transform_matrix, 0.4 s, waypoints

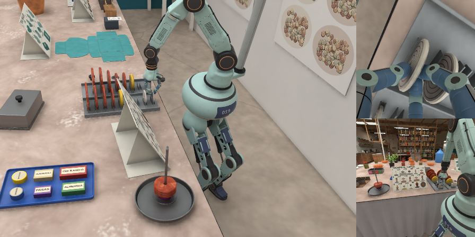R -237 -336 68, 0 1 -100, -35 -94 -1, 7, tips 0 -15 147, 7 5 147, -9 6 146. Base. Camera 1196 -1258 1060, -65 51 -56, 58 81 6
matrix: 0.936 -0.351 0.002 -0.237 -0.351 -0.936 0.009 -0.336 -0.001 -0.009 -1.000 0.068; gripper: 0.007; thumb: 0.000 -0.015 0.147; index: 0.007 0.005 0.147; middle: -0.009 0.006 0.146
base: 0.000 0.000 0.000

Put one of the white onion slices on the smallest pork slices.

matrix: 0.939 -0.343 -0.004 -0.235 -0.343 -0.939 0.002 -0.337 -0.005 -0.001 -1.000 0.092; gripper: 0.000; thumb: 0.000 -0.004 0.142; index: -0.002 -0.001 0.141; middle: 0.000 -0.001 0.141
base: -0.001 0.000 0.000
